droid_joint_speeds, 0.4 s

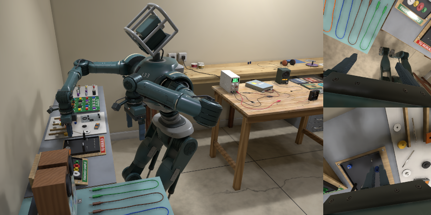R joints 93 30 -105 92 -87 77 -99, 483 -121 67, -1 0 -100, -34 -94 0, 13. L joints 124 79 -101 136 -69 101 -121, 284 289 232, 0 0 -100, 0 -100 0, 110. Torso joints 380. Base. Camera 646 1144 755, -45 -79 -41, -87 49 0

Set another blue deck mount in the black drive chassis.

[-0.09, -0.14, 0.00, -0.26, -0.01, -0.03, -0.28, 0.91, 0.00, 0.00, 0.00, 0.00, 0.00, 0.00, 0.00, 0.00, 0.000, 0.000, 0.000, 0.000]
